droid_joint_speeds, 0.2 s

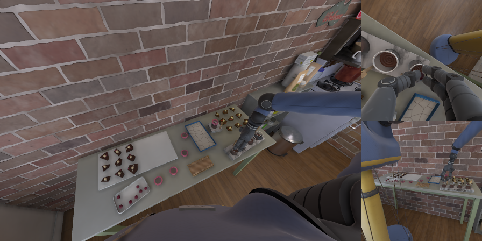R joints 91 77 -121 116 -63 2 -6, 472 -488 106, -17 20 -96, -64 72 26, 1, tips 0 -13 177, 15 9 177, -15 13 179. Torso joints 918. Base. Camera 131 -25 880, 64 -12 -76, -19 -98 -1

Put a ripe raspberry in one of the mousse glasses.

[0.00, 0.00, 0.00, 0.00, 0.00, 0.00, 0.00, 0.97, 0.000, -0.016, 0.001, 0.000, 0.010, 0.000, 0.000, 0.024, 0.004, 0.000, 0.000, 0.000, 0.00]
